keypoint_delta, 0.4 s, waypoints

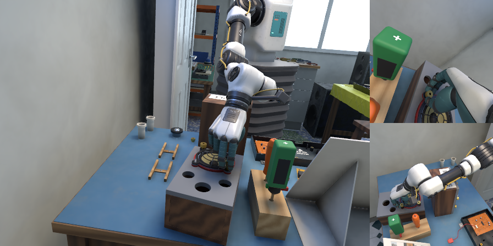R 133 319 558, 0 100 0, -46 0 -89, 8, tips 13 35 124, 25 58 125, 6 59 125, -10 40 58, -21 41 53. Base. Camera 456, 2 36 93, 100 -7 0

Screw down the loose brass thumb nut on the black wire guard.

R501500500500501490500501510t505514495i498493498m499493497r499502499l500500500 B500500500
